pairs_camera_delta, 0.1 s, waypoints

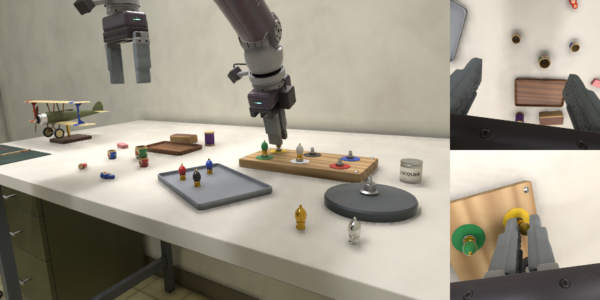R 113 -30 744, 23 80 55, 54 -58 62, 13. L -197 -150 722, 4 98 21, -71 -12 70, 94. Camera 188, -4 -98 -21

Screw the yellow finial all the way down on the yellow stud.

R: position x=+1 y=+1 z=+1 rotation rx=+4.0 ry=+13.8 rz=+9.4 grip=-13 | L: position x=+0 y=+0 z=+0 rotation rx=+0.1 ry=+0.0 rz=+0.0
